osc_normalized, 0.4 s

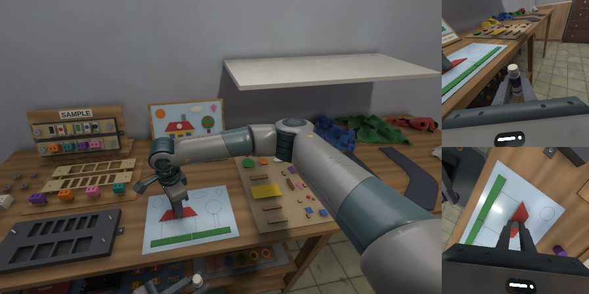R 531 51 821, 0 0 -100, 92 39 0, 21. L 321 2 775, 42 -80 -42, -88 -47 0, 27. Base. Head -12 39. Camera 139 -16 1405, 76 -16 -63, -21 -98 0

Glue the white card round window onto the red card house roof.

[0.000, -0.002, -0.005, 0.000, 0.000, 0.000, 0.80, 0.000, 0.000, 0.000, 0.000, 0.000, 0.000, 0.99, 0.000, 0.000, 0.000, 0.000, 0.000]
